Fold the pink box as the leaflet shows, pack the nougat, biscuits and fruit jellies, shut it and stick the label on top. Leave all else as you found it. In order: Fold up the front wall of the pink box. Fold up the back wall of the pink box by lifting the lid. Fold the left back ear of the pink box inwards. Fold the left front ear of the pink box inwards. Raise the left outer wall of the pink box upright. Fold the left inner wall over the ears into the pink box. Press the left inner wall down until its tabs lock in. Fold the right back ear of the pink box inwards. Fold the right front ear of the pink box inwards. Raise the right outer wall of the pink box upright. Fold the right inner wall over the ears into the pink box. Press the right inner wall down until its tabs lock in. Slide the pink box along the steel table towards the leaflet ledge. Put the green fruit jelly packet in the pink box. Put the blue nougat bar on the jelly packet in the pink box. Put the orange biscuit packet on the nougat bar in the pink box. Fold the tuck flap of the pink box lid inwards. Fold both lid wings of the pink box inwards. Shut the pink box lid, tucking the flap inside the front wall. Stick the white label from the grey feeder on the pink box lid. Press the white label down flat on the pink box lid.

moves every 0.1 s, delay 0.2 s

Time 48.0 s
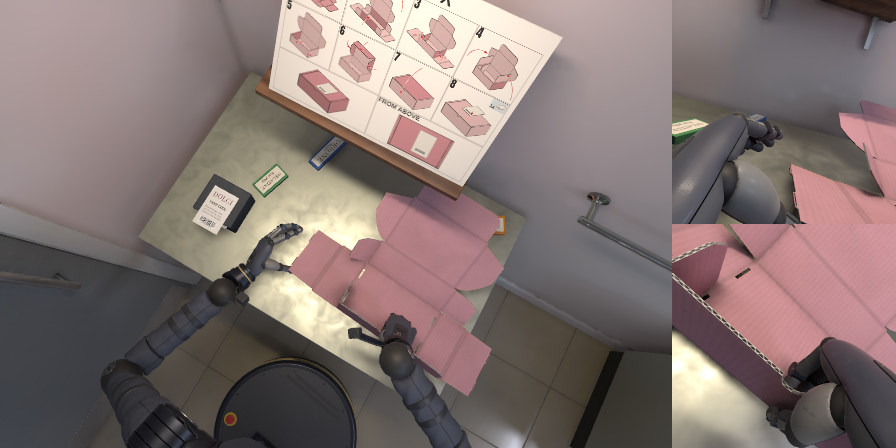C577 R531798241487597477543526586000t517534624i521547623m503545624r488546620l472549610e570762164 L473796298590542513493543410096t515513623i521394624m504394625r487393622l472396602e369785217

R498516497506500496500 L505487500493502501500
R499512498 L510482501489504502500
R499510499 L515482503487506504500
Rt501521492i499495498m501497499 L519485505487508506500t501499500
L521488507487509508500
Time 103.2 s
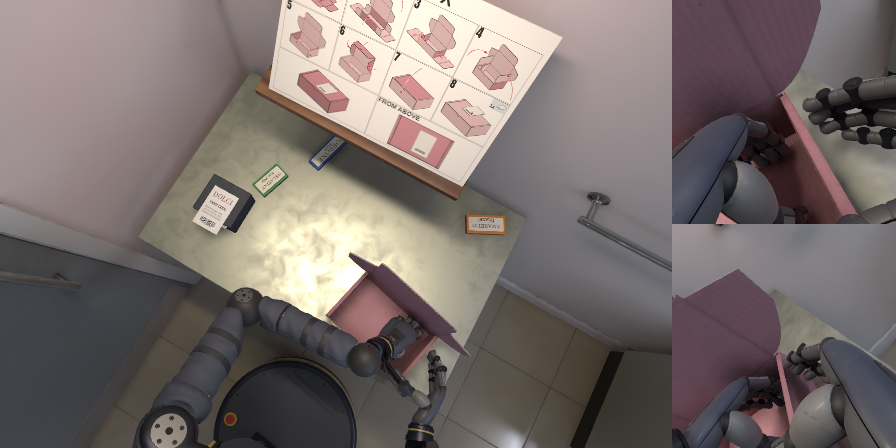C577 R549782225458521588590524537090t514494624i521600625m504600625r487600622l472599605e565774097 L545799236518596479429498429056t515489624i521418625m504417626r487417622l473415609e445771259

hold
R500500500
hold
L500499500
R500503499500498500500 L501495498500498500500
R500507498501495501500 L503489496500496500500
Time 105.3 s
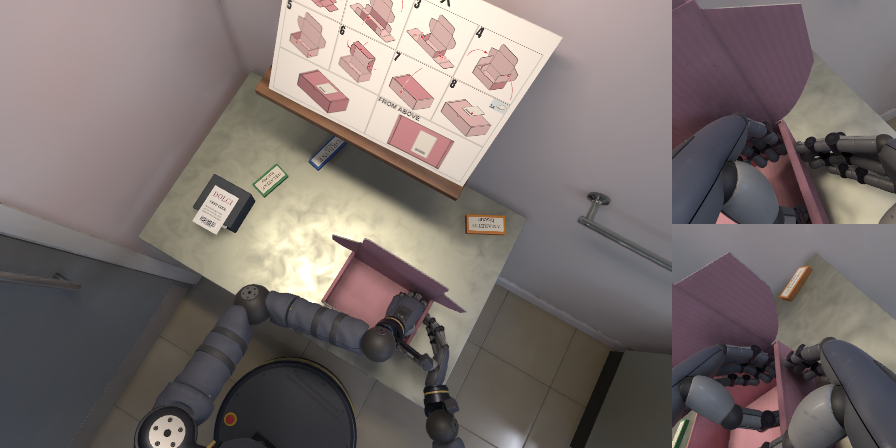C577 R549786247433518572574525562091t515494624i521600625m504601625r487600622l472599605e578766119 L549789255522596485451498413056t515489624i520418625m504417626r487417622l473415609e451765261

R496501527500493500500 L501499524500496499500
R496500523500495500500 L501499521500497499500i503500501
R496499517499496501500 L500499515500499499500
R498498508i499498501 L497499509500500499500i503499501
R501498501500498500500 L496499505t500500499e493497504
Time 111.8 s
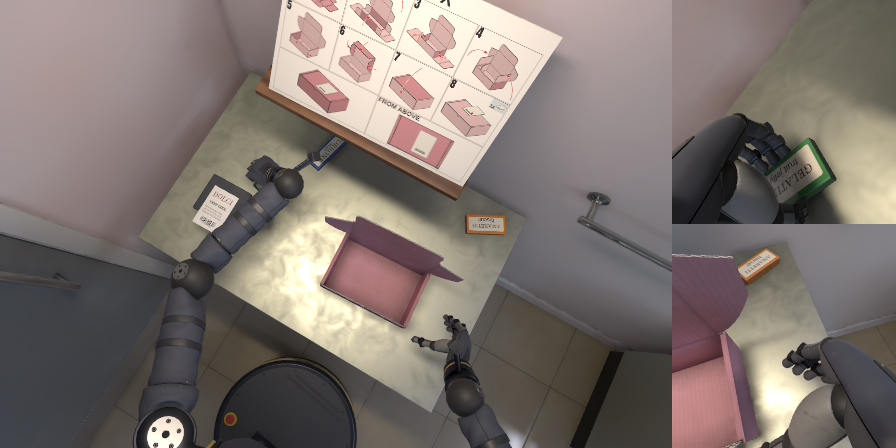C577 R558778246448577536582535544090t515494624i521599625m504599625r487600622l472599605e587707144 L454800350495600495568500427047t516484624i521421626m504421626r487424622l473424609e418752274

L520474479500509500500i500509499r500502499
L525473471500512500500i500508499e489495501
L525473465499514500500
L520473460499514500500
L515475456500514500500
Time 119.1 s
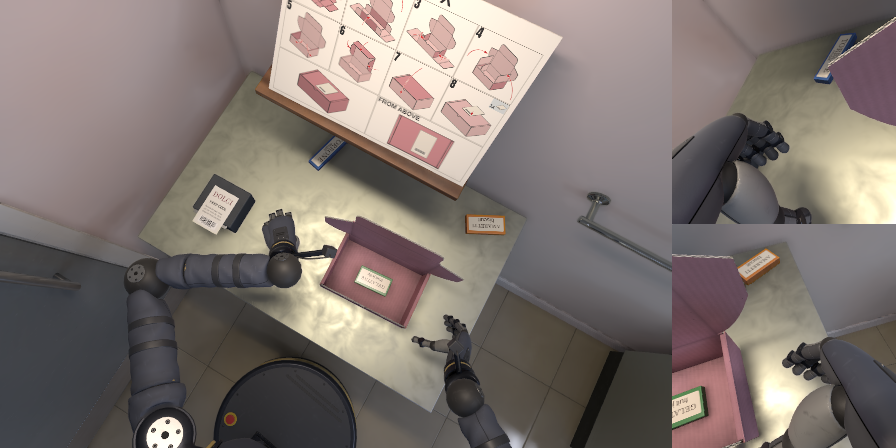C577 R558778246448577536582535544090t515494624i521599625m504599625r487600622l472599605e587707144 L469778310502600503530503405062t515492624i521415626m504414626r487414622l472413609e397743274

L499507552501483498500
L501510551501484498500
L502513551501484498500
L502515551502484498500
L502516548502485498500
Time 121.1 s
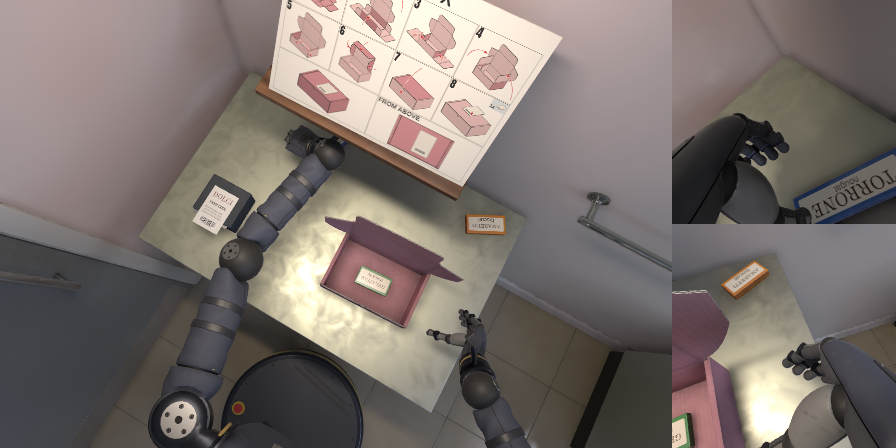C577 R574779251450577538585536540090t515494624i521599625m504599625r487600622l472599605e596707148 L491791373507599507573500432062t515492624i521415626m504414626r487414622l472413609e455740287

hold
L489494493
R492495494
hold
hold
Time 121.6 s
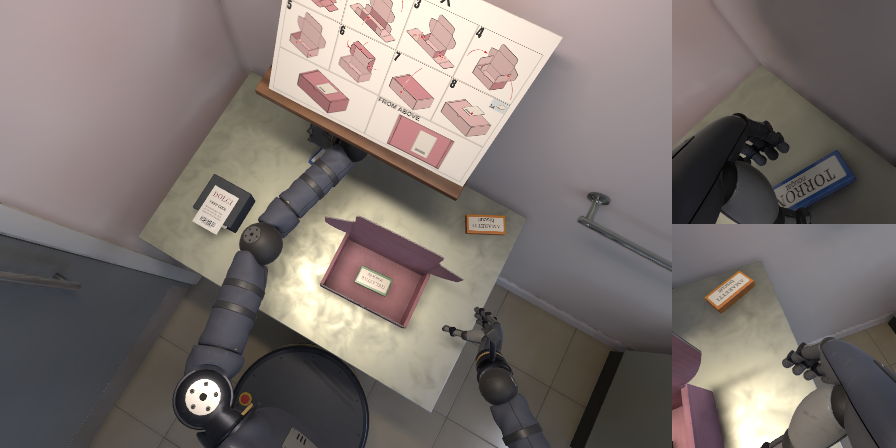C577 R576777250451577540586535538090t515494624i521599625m504599625r487600622l472599605e598707147 L495789373508599508572500430062t515492624i521415626m504414626r487414622l472413609e457741291

hold
hold
hold
hold
L500506499t500496500i500503500m500504500r500504500l500504500 B500500500
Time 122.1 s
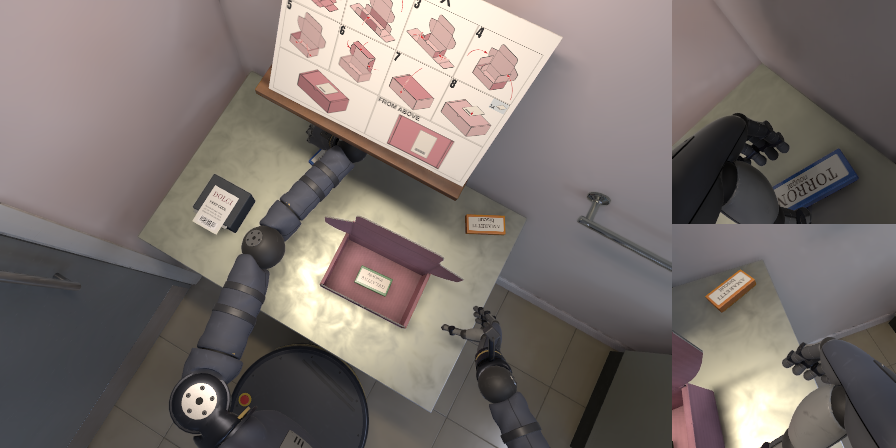C577 R577778251450577539585535538090t515494624i521599625m504599625r487600622l472599605e598707148 L496790374507599507572500431062t515492624i521415626m504414626r487414622l472413609e459740290

L500515500t500495500m500505500r500505500
L498521499i500504500m500505500r500505500l500504500
L497522498t499496500i500504500m500506500r500505500l500504500
L498519498t499496500i500504500m500505500r500505500l500504500
R500500500 L500513499t500496500i500505500m500506500r500505500l500504500
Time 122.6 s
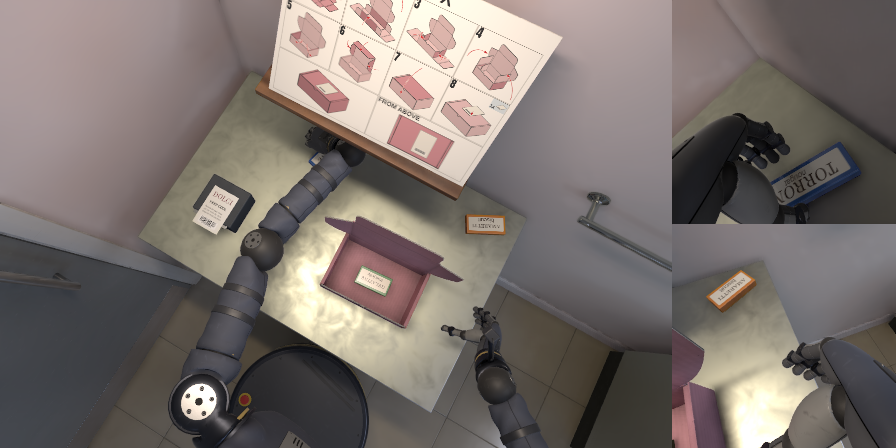C577 R577778251450577539585535538090t515494624i521599625m504600625r487600622l472599605e598707148 L495798374507599507572500431052t515487624i521419626m504420626r487420622l473418610e459744289

L501507500t500496500i500505500m500506500r500505500l500504500
Lt500496500i500506500m500506500r500505500l500504500
Lt500496500i500506500m500506500r500505500l500504500
Lt500496500i500507500m500501500r500505500l500504500
Lt500501500i500507500r500505500l500504500
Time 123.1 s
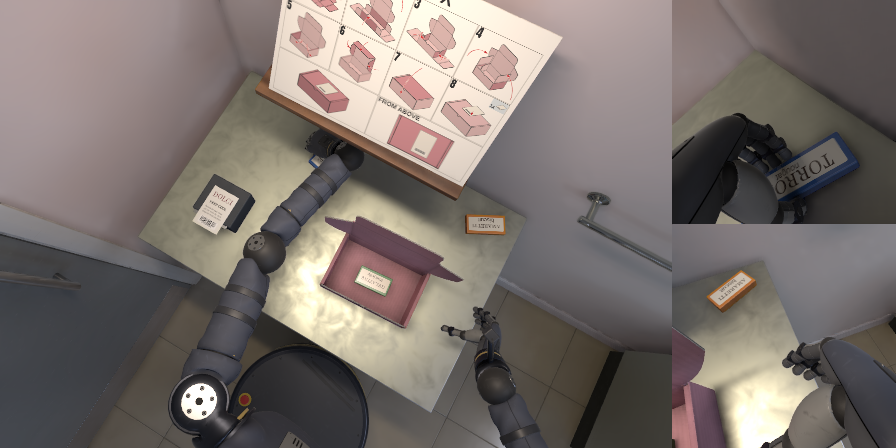C577 R577778251450577539585535538090t515494624i521599625m504600625r487600622l472599605e598707148 L495802373507599507572500431039t515482625i521427626m504428626r487428622l472424609e460745289

Lt500499499i500502499m500502499r500507500l500506500
Lt500494499i500503499m500504499r500501500l500507500
L500499500t501487498i500503499m501504499r500501500
L500495500t501485498i500505499m501504499r500501500
L499490499501501500500
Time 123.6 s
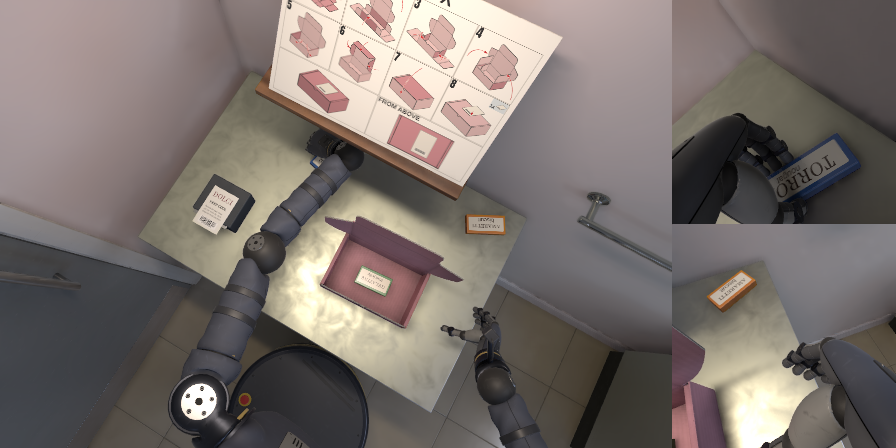C577 R577778251450577539585535538090t515494624i521599625m504600625r487600622l472599605e598707148 L495802373507599507572500431036t515482624i521430625m504431625r487431622l472433610e460745288

L497482494501502500500t500488498i500507499m500504499r501503499l500501500
L494476486500504500500
L490475476499507499500
L486477468499509499500
L484477463500511500500e445501501
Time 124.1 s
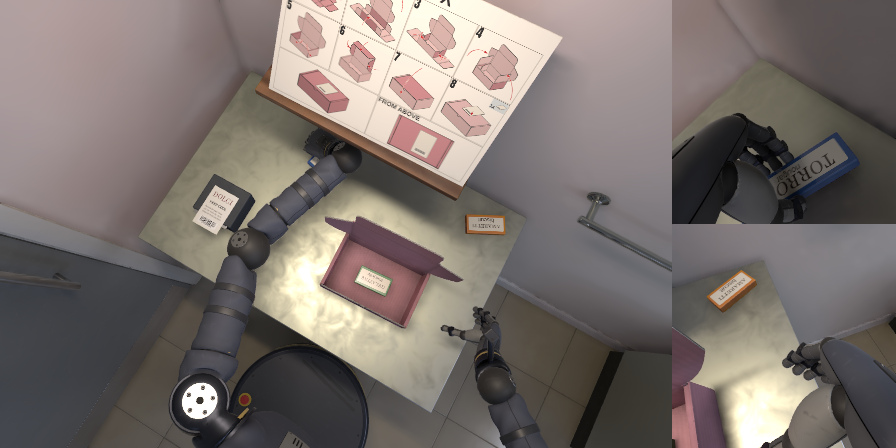C577 R577778251450577539585535538090t515494624i521599625m504600625r487600622l472599605e598707148 L493792368508599507567500426034t516480624i521431626m504431625r488432622l472434610e445747291

L483476458500512500500e446495499
L482475455499513500500e449492496
L481475454499514500500e453490494
L481478454499514500500e456489492
L481483453499513500500e458487490
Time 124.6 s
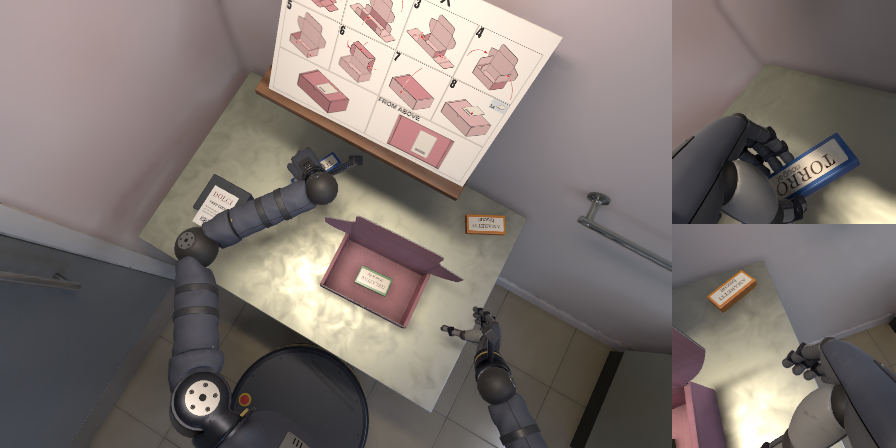C577 R577778251450577539585535538090t515494624i521599625m504600625r487600622l472599605e598707148 L483779345510599506549501413034t516480624i521431626m504431625r488432622l472434610e416745290

L481489452499514500500
L482495450499515500500
L487499449499515500500
L493500448499515500500
L504499450499515500500
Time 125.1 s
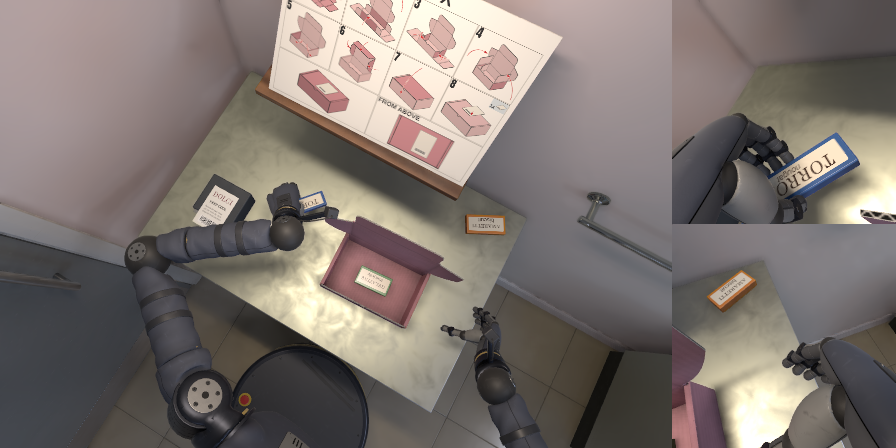C577 R577778251450577539585535538090t515494624i521599625m504600625r487600622l472599605e598707148 L474775318511599503524501403034t516480624i521431626m504431625r488432622l472434610e395737283

L515499452499515500500
L528500458499515500500
L538501465499515500500
L545500472500515500500e544521516
L548499478500515500500e547517515
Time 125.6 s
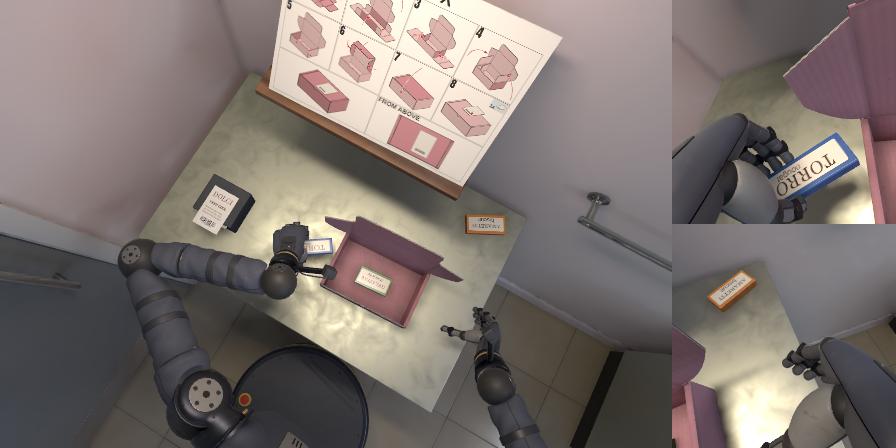C577 R577778251450577539585535538090t515494624i521599625m504599625r487600622l472599605e598707148 L484775294511599500496500400034t516480624i521431626m504431625r488432622l472434610e399741285

L550499480499515500500
L551500481499515500500
L550502482500514500500
L549504483500514500500
L542505486500512499500
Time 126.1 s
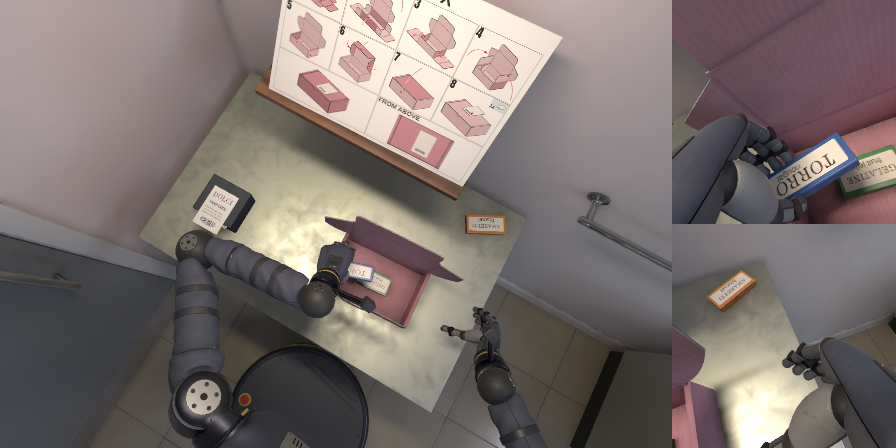C577 R577778251450577539585535538090t515494624i521599625m504599625r487600622l472599605e598707148 L511775282510599496468499405034t516480624i521431626m504431625r488432622l472434610e427750290

L530505489500509499500
L517503493500505499500t499488498r500501499
hold
L500499500
hold
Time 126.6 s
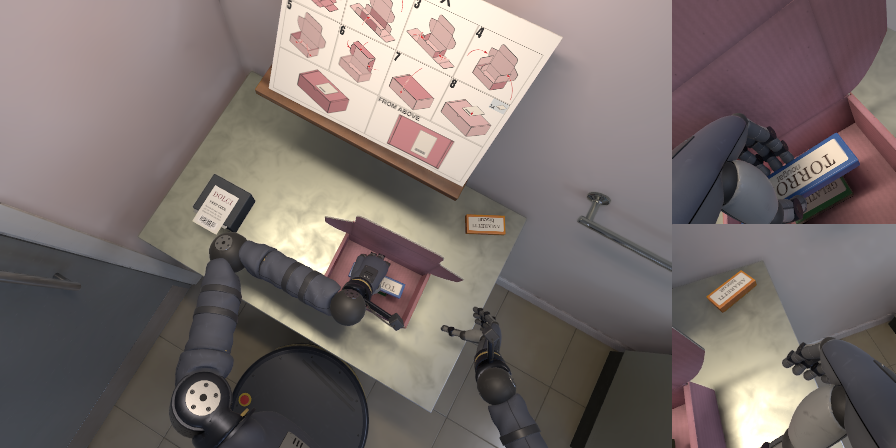C577 R577778251450577539585535538090t515494624i521599625m504600625r487600622l472599605e598707148 L525778277509599495455500411034t515480624i521431626m504431625r488431621l472434610e439753290

hold
L500503500e498498501
L500509500
L500518502
L500527502
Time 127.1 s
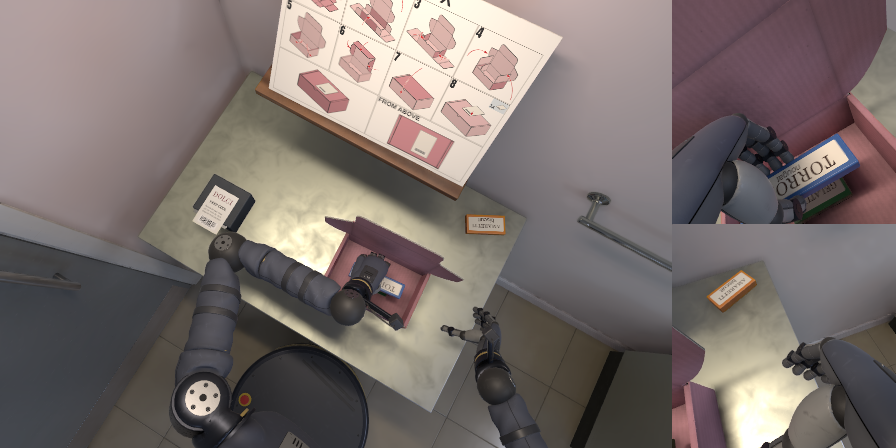C577 R577778251450577539585535538090t515494624i521599625m504600625r487600622l472599605e598707148 L525779277510599495455500411034t515480624i521431626m504431625r488431621l472434610e438753290

L500529502
L501527502
L500521501
L500515500
L500510500m500504499r500501500
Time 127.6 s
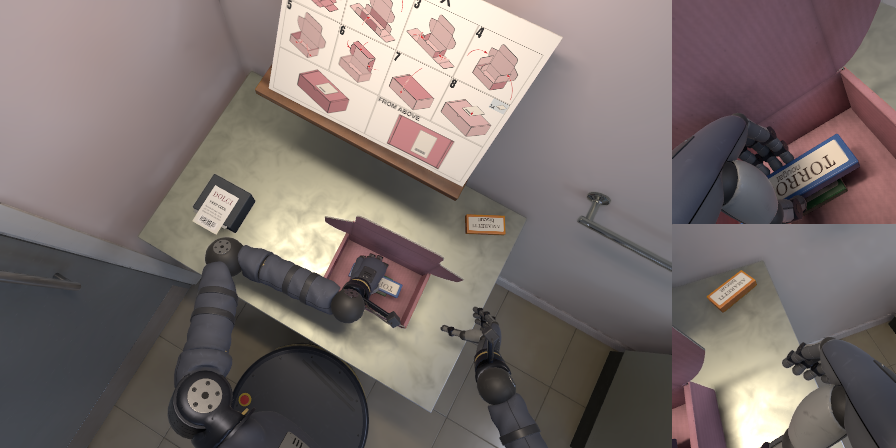C577 R577778251450577539585535538090t515494624i521599625m504600625r487600622l472599605e598707148 L526794278510599495455500411034t515480624i521431626m504431625r488431621l472434610e435759287

L500507499
hold
L500500500
hold
hold
